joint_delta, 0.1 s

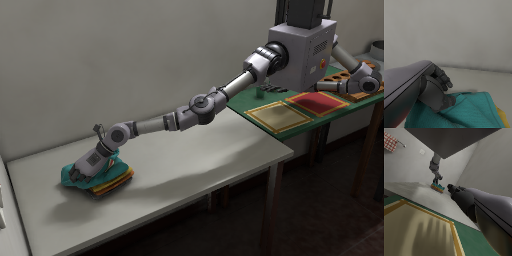R joints -61 14 141 -96 60 96, 108 -39 862, 9 60 -80, 36 72 58, 29, tips 55 104 74, 30 143 97, 5 154 102, -20 144 98, -44 122 85. L joints 14 70 37 44 -35 76, 332 968 887, 54 15 -83, 20 -98 -5, 20, tips 15 -29 124, 22 -65 125, 5 -65 125, -11 -40 66, -27 -38 60. Torso joints 349. Base. Camera -676 1438 1703, 58 -63 -52, -74 -67 -2

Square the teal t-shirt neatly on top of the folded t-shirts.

R500500500500500500499i500500500m500500500r500499500l500500500 L542488469491502466501t500500500i500499500m500500500r500500500l500499500 B500500500
